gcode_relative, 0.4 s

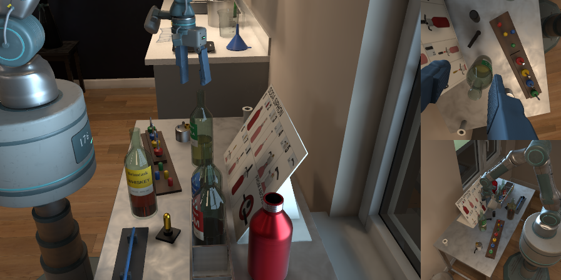R 472 62 317, 0 -1 -100, -89 45 0, 55. Base. Camera 582 -978 707, -4 87 -50, 100 3 -1

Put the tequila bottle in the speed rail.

G91 G1 X-1.2 Y4.4 Z-4.3
